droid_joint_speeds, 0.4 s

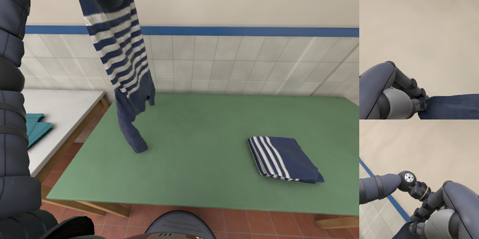R joints 135 6 -82 81 -97 39 -131, 450 230 585, 41 58 -71, 41 58 71, 0, tips 15 39 125, 20 54 127, 7 52 127, -13 47 122, -27 49 109. L joints 110 40 -61 50 118 -50 -32, 705 263 587, 63 -53 -57, -44 37 -82, 0, tips 14 -45 125, 22 -51 126, 4 -53 127, -12 -47 122, -27 -49 109. Torso joints 608. Head 7 46. Camera 131 10 521, 69 8 -72, 12 -99 0

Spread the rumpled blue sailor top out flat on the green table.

[0.00, 0.00, 0.00, 0.00, 0.00, 0.00, 0.00, 1.00, 0.000, 0.000, 0.000, 0.000, 0.000, 0.000, 0.000, 0.000, 0.000, 0.000, 0.000, 0.000, 0.000, 0.000, 0.000, 0.00, 0.00, 0.00, 0.00, 0.00, 0.00, 0.00, 1.00, 0.000, 0.000, 0.000, 0.000, 0.000, 0.000, 0.000, 0.000, 0.000, 0.000, 0.000, 0.000, 0.000, 0.000, 0.000, 0.000, 0.00, 0.00]
